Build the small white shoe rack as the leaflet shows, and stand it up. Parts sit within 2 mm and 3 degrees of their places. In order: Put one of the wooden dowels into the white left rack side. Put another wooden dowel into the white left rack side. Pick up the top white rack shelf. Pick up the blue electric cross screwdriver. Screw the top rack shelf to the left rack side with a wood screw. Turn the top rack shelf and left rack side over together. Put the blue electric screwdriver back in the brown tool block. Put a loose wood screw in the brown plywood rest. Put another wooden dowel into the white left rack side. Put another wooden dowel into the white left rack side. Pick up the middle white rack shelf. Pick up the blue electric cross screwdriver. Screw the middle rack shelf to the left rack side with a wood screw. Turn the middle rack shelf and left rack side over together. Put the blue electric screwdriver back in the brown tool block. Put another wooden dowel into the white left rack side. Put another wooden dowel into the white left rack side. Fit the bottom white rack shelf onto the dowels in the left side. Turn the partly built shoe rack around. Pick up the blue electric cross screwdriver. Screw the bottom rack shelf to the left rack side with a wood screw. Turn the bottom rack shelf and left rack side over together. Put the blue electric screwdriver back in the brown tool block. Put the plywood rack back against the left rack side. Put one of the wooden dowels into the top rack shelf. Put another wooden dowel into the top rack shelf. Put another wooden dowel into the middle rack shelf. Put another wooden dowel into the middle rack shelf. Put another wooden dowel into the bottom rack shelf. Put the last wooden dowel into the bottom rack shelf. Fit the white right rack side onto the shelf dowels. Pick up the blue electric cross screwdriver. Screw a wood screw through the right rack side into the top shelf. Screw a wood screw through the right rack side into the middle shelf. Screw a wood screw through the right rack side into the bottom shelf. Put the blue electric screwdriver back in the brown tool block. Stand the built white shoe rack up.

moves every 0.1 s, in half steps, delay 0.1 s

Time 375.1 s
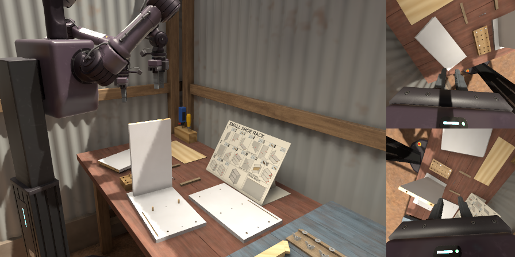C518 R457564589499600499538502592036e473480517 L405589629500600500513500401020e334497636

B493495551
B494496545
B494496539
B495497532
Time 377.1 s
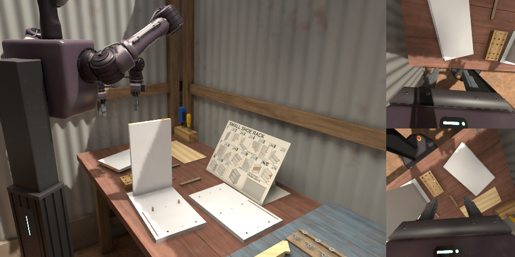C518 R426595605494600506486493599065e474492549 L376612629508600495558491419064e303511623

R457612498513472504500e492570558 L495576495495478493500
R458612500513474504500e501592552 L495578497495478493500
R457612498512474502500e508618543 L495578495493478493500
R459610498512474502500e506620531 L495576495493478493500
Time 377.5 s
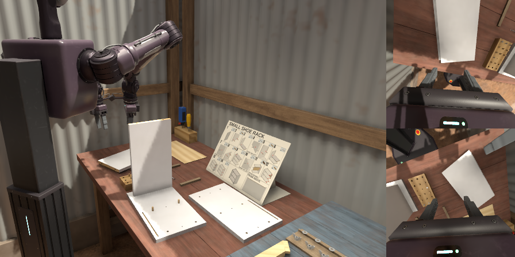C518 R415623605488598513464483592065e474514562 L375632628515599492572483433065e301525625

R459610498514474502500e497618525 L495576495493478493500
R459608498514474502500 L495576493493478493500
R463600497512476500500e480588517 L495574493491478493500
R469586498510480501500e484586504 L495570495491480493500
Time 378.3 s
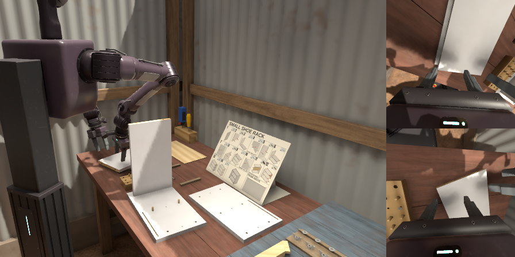C518 R401661604482596522439471574065e469548567 L373662627526596487586471457065e301544624

R502528500 L502526498
R504524497 L500522498
R502512498 L500512498
R500504498
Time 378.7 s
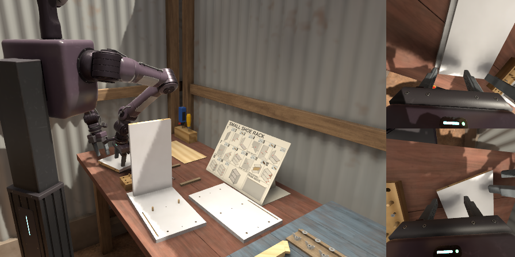C518 R401667604481596522439471574065e468553566 L373667627526596487586471458065e303547624

hold
hold
hold
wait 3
L502498498
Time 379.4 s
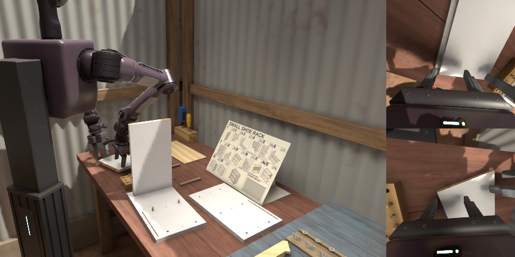C518 R401667604481596522439471574065e468553566 L373667627526596487586471458065e303547624

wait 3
R504502499 L502502500
R504506499502502500500 L504506499
R504514499 L502514500
R502522498 L502520498
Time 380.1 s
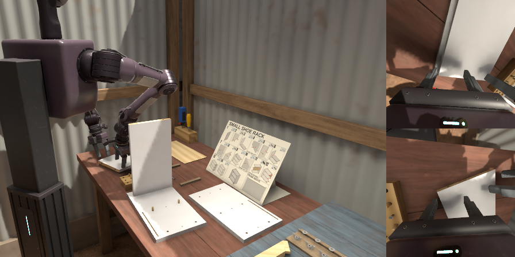C518 R402669605482596523440470574065e468554566 L373669627526596487586471458065e304548624

R500522498 L503520495
R496516501 L505516495
R493508505 L507510493e508516497
R489502506 L511502490500500500500e501516496
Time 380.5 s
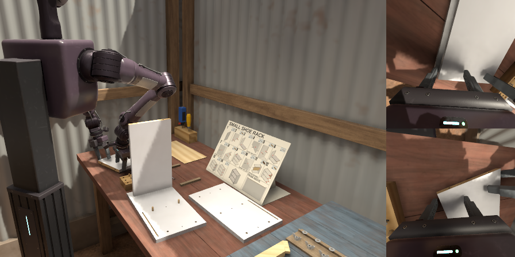C518 R401673605482596523439471574065e466556566 L375673627526596487586471457065e306551624

R489498508 L511498488
R485498510 L514498484
R480498513 L520498481
R476496517 L523498479
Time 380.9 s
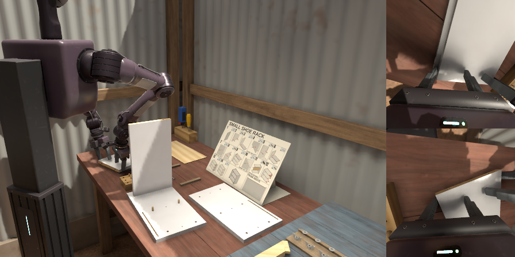C518 R400673606484596521438474574067e464557567 L375673626524596489586474457067e306552624

R476496517 L523496477
hold
hold
R478476517 L523480479
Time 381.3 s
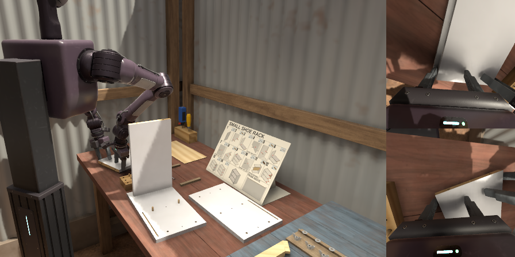C518 R400673606485597520438475574067e463557568 L375673626523597490587475457067e307552624

R478456517 L523462479
R478434519 L526440482
R478420517e518458501 L525426478
R474408514e518452501 L521414477
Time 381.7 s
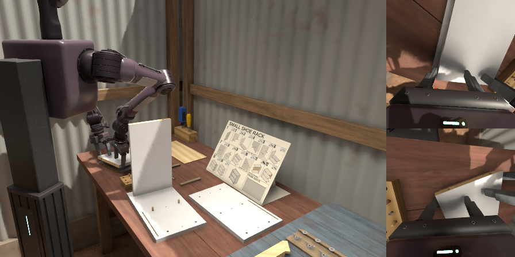C518 R401665606485597520438475574068e466553568 L375665626522597490587475457067e305549624

R471402510e522452497 L519408473
R469398508e522454495 L516406472
R466400505e518456496 L514406468
R466400501e514454496 L511406464
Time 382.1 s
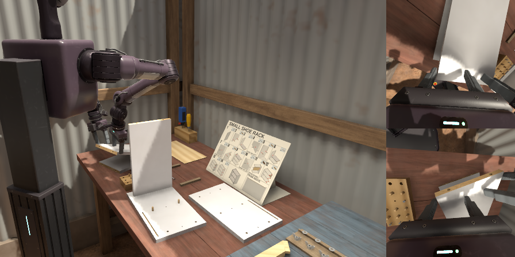C518 R399644604485597520437475574068e470540568 L374644625522597490587476457068e296536624

R464400499e512456496 L511406462
R464400499510502511500e513456494 L509408460492500489500
R464400499510502513507e512458488 L509406462490500487507
R466400503512504514500e514458486 L511406466490500487500
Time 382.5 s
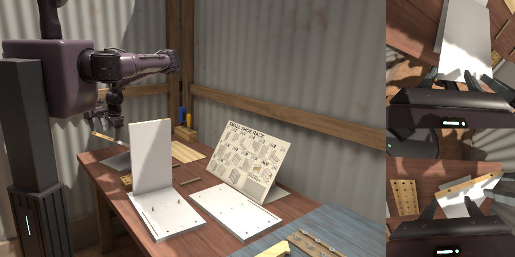C518 R396625601485597520437474573068e472529567 L371625621523597489586474457068e287527621

R473400510512504514500 L516406472490500485500
R483402523512504514500 L526408484490500485500
R495406535514504514500 L538412499490498485500
R509418553514502514500 L553424515490500485500
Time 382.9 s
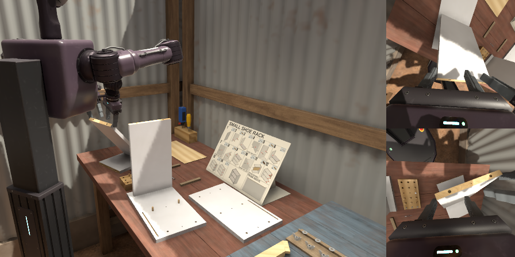C518 R397606602482596523438471573068e476519562 L372606622527595487585470457068e283521618

R519430568514502514500 L563438532490500485500e530476512
R527446577 L570452541
R532456582512504514500e519494475 L575462546492500487500
R534464584514502514500 L577470548
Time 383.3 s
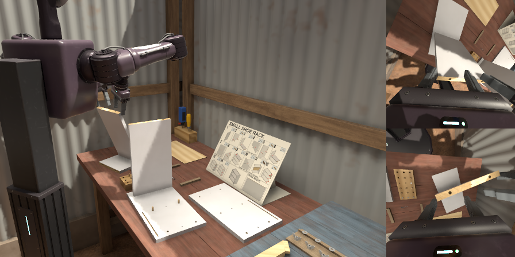C518 R407596614480595525439468573068e481515556 L382596634529594485585467458068e292516621

R534470584 L577476548494500487500
R529476579 L572484542494500487500
R524482573 L568488537
R512486561 L558492524
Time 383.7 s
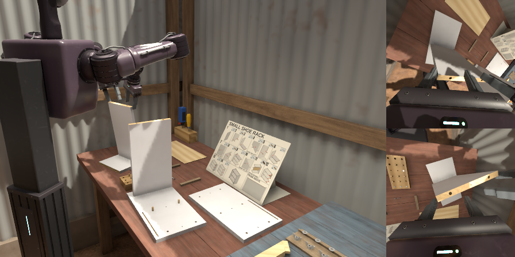C518 R418593628479594526439466572068e481515555 L393593648531594485584465458068e305514624

R502488546 L548496512495502491500
R494490527 L532504496495512491500
R488492514 L518510483494524489500
R489494506509502509500 L509518481495530491500
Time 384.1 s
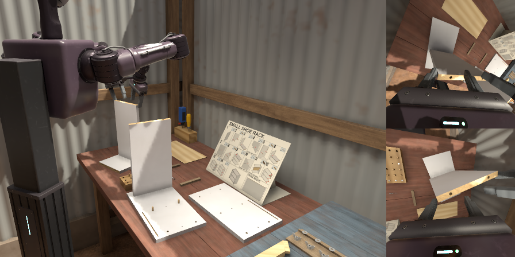C518 R422593632478594528440465572067e482515555 L396593652530594482580465451067e311513625

R492496503 L506524483493530493500
R494496503 L504524485493524493500
R496498503 L503520490495518495500
L503514490497510496500
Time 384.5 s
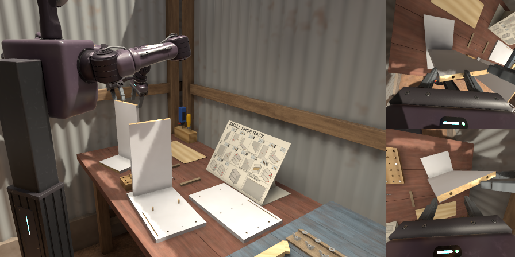C518 R422592632476593530441462571066e483516553 L396596651528593475569463438066e315513626

L503508490
hold
hold
R501490496 L499508494
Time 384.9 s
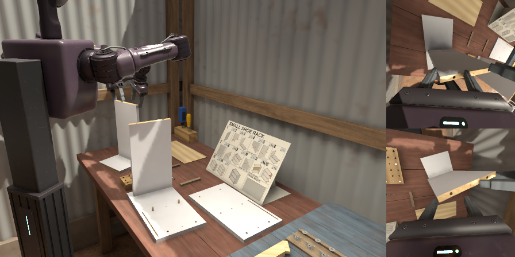C518 R422592632476592530441462571066e483516553 L395596651529592475569462438066e314514626

R509482491502502502500 L495508497
R511474488498510500500e503486492
R505472491494520501475e492480503
R497480496488534500500
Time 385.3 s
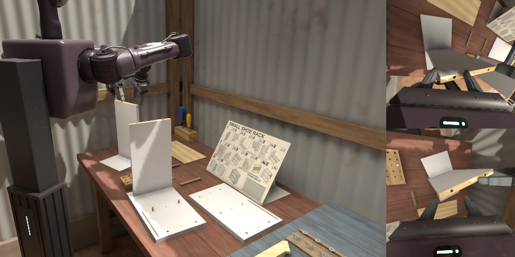C518 R424588631478593531447462576065e484514551 L395596651530592473568460438066e314514626

R495494497484546500500 L495508497
R495500497482556500500
R495502497480562499500e463480537
R493502495480562499500e453460537
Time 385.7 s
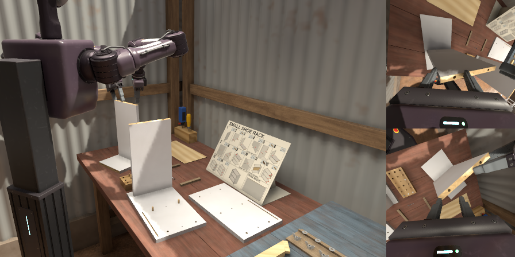C518 R423587630489596524483474595040e478511557 L395596651530591473568460438066e314514626

R493502495480564499500e450458533
R493502495480564499500e448466533
R493502495480560499500e448470531
R494502497484552500500e451472525
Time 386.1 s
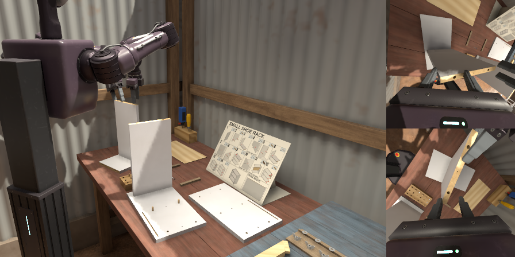C518 R422588629497599514524487596040e470504562 L395596651530591473567460438066e314514626

R492502497486548500500e454476520
R490502497486542500500e459492524
R484502502488536500500e459496524
R472514516492524501500e448498529
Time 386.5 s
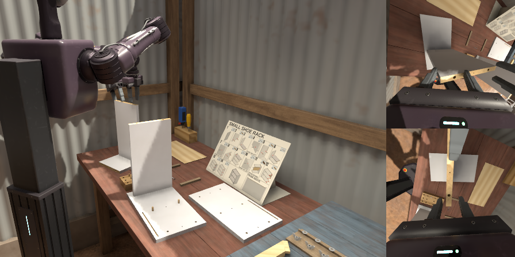C518 R419589630501600502558498581040e458499568 L395596651530591473567459438066e314514626

R459526528496512501500e444514536
R470546520
R489564506
R502570498
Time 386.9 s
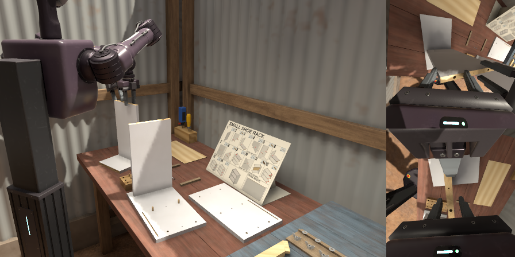C518 R413597634501600499563500578040e451502573 L395596651530591473567459438066e314514626

R504566497
R502554498
R500538498502500500460
R499520496
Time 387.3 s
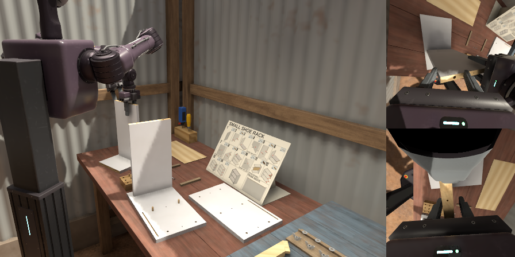C518 R414611634501600500562500578040e451511577 L395596651530591473567459438066e314514626

hold
hold
hold
hold
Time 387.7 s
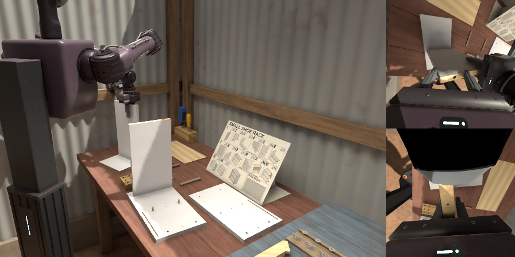C518 R413612634501600500562499578017e452512577 L395596651530591473567459438066e314514626

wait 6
R500498500
hold
hold
hold
L490496501
L483482506
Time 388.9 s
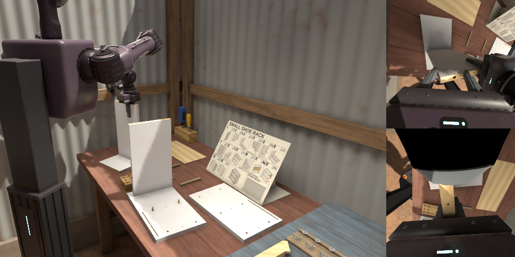C518 R414612634501600500562499578016e451512577 L395596651530591473568460438065e314514626

L474470516
R497496496 L465466523
R497484496 L454462533
R497468494 L450460535
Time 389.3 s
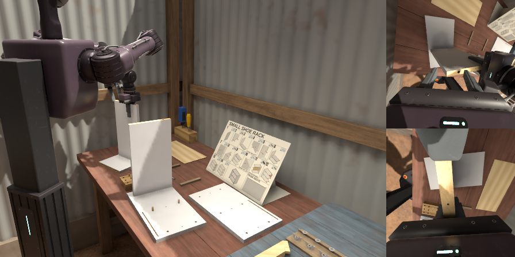C518 R413611634501600500562500578016e451511577 L389590656529592473568461438065e311510624

R496448488 L469474521
R492434473 L490490501
R483428450
R476428431
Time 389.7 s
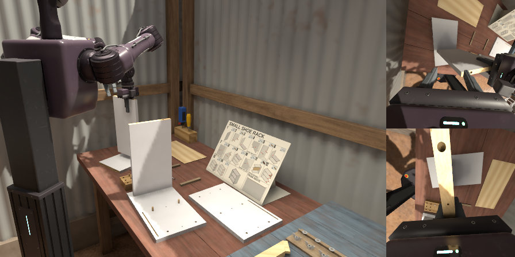C518 R412601631501600500562499578016e454504573 L383586661529592473568460438065e310508624

R471430423e515446466
R469430423e509444464
R469430423e507444461
R470434429e503446461
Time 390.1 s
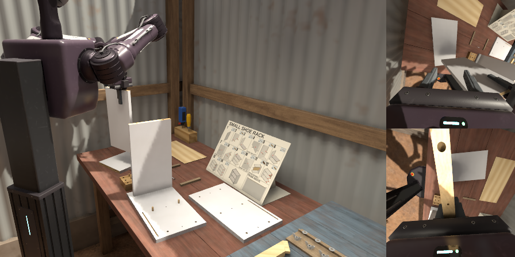C518 R406588617501600500562499578016e457496567 L383586661529592474568461438065e310508624

R484458456e501468476
R496482482e501492492
Re500502500
hold
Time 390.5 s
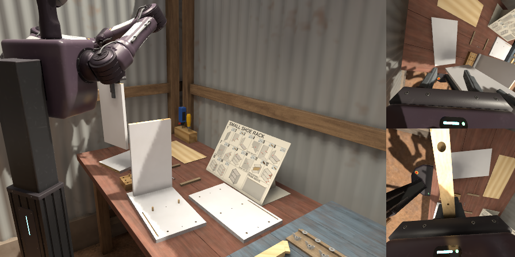C518 R402579607501600500562499578016e457488561 L383586660529592474568461438065e310508624

R500496498
hold
R497494492 L499496492
L499498490
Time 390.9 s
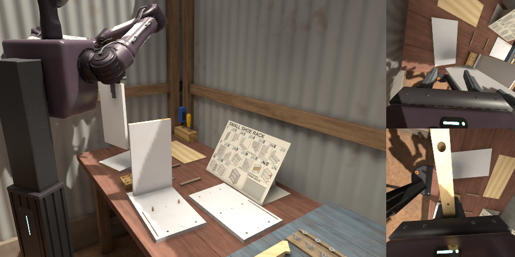C518 R402579607501600500562499578016e457488561 L383586661529592473568461438065e310508624

R499496496
L501498496
hold
hold
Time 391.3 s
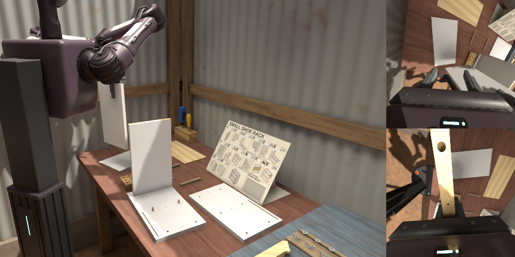C518 R402579607501600500562499578016e457488561 L383586660529592474568461438065e310508624

B500501499
B502503493
B505505485
B507509476
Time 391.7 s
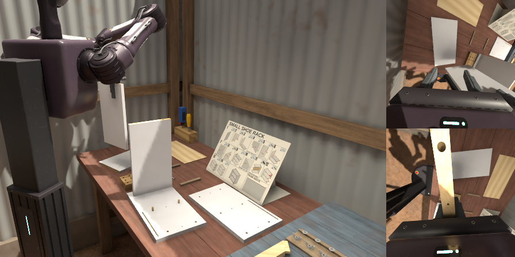C518 R403579607501600500563499577016e458488561 L384586660529592473567461437065e311508626

R502496500 B509512468
B512515460
R499494496502500502500 B514517453
B516519446
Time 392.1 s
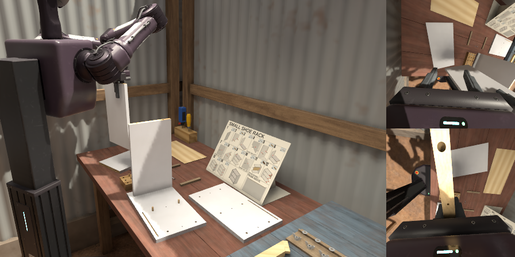C518 R409579609501600500571499570016e459488556 L396586664526592470560461430065e321508639

B518521440
B520524435
B521525430
B522526426
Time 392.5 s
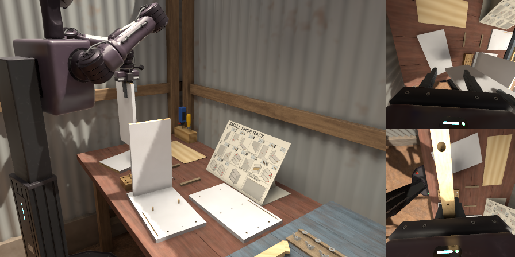C518 R419579610501600500582499558016e459488551 L415586667521592467548461422065e335508652

R500496498 B523527423
B524529420
B525529418
B525529418
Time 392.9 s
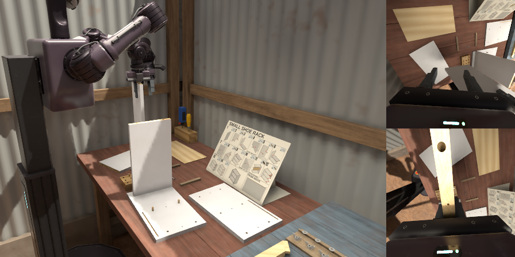C518 R435580609501600500594499534016e458488540 L446586664511592462526461412065e369508673

B525529419
R499494496502500502500 B525528421
B524527422
B523527425
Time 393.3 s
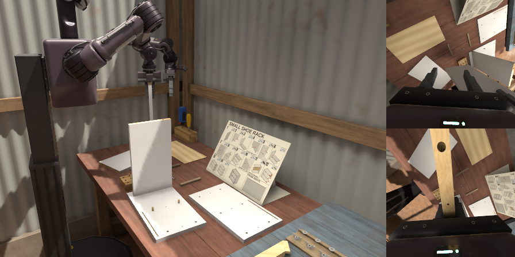C518 R449579604500600500600500510016e455488531 L474586655501592461503461408065e401508682

B521526429
B520523434
B518521439
B516520445
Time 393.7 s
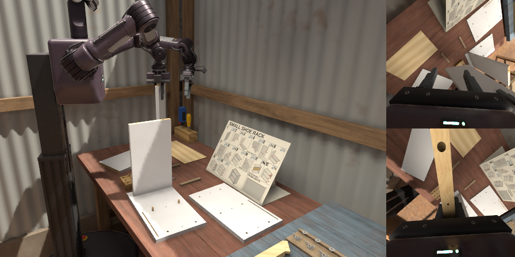C518 R459579598500600500600500491016e451488526 L493586643494592461486461409065e422508684

B514518452
B512515459
B510512467
B507509475
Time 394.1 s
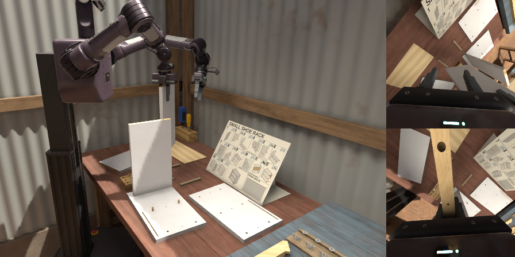C518 R466579592500600500597500476016e447488522 L506586631488592463472461412065e442508683

B505506483
B502503491
hold
B500498505
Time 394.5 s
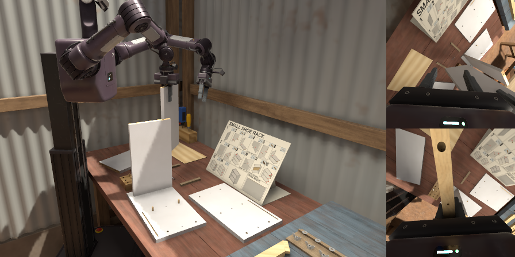C518 R468579589500600500595500470016e446488520 L511586626486592463467461414065e450508681

B500493516
B500492518
hold
hold
